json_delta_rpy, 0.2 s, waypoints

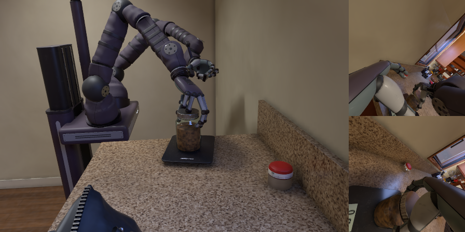R 448 -480 1031, -18 -19 -97, 66 -75 2, 78, tips 15 -6 140, 25 88 140, 7 87 141, -9 37 58, -23 35 52. L 491 -260 1158, -44 -87 -21, -89 45 0, 114, tips 15 25 137, 24 -109 141, 6 -109 141, -9 -32 70, -22 -32 62. Camera 404 -1314 1334, 0 95 -32, 100 -1 -6

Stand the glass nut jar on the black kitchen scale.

{"right": {"position": {"x": -0.2, "y": -0.1, "z": -5.0}, "grip": 0.56, "thumb": {"thumb_x": 1.0, "thumb_y": 34.7, "thumb_z": -1.9}, "index": {"index_x": -2.0, "index_y": -18.1, "index_z": -2.1}, "middle": {"middle_x": -0.4, "middle_y": -18.4, "middle_z": -3.5}, "ring": {"ring_x": 0.0, "ring_y": 0.1, "ring_z": 0.0}, "little": {"little_x": 0.0, "little_y": 0.0, "little_z": -0.1}}, "left": {"position": {"x": 0.1, "y": 0.2, "z": 0.0}, "thumb": {"thumb_x": 0.0, "thumb_y": 0.2, "thumb_z": 0.6}, "index": {"index_x": 0.1, "index_y": 0.0, "index_z": 0.0}, "middle": {"middle_x": 0.0, "middle_y": -0.2, "middle_z": 0.0}, "ring": {"ring_x": 0.0, "ring_y": 0.0, "ring_z": 0.1}, "little": {"little_x": -0.2, "little_y": 0.5, "little_z": -0.7}}}
